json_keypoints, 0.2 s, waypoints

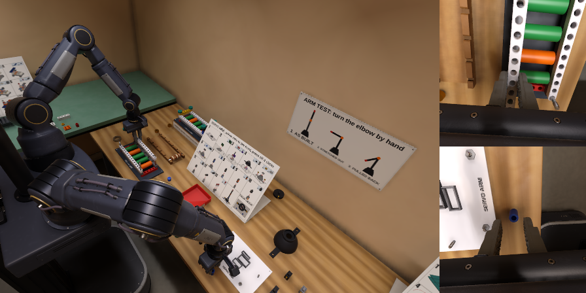R 360 -513 55, 0 0 -100, -100 -3 0, 30. L 440 233 94, 0 0 -100, -100 -3 0, 14. Base. Camera 84 -747 930, 53 54 -65, 76 -64 10
{"right": {"points": [360.8, -513.0, 175.2, 385.4, -512.1, 55.1, 335.4, -513.9, 55.2]}, "left": {"points": [440.5, 233.8, 214.5, 423.5, 232.8, 94.5, 457.2, 233.9, 94.5]}, "base": [0.0, 0.0, 0.000]}

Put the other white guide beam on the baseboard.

{"right": {"points": [358.8, -513.6, 148.2, 383.9, -512.6, 28.2, 333.9, -514.0, 28.2]}, "left": {"points": [440.3, 232.9, 184.3, 430.1, 232.5, 64.4, 450.1, 233.3, 64.3]}, "base": [0.1, 0.6, -0.001]}
